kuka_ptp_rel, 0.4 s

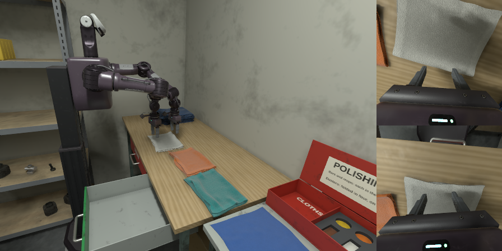R joints 82 7 -106 91 -74 -9 161, 399 26 902, 0 -1 -100, -22 97 -1, 63. L joints 94 6 -127 68 -56 17 -11, 554 60 902, 0 0 -100, -22 97 0, 64. Torso joints 820. Base. Camera 137 -1243 1441, 35 87 -34, 93 -36 3

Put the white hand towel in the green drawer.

R: PTP_REL {A1 -1.89, A2 -2.07, A3 0.22, A4 -4.13, A5 0.57, A6 -0.72, A7 4.24}
L: PTP_REL {A1 -2.34, A2 -0.59, A3 1.60, A4 -1.62, A5 -1.00, A6 -1.53, A7 -7.08}
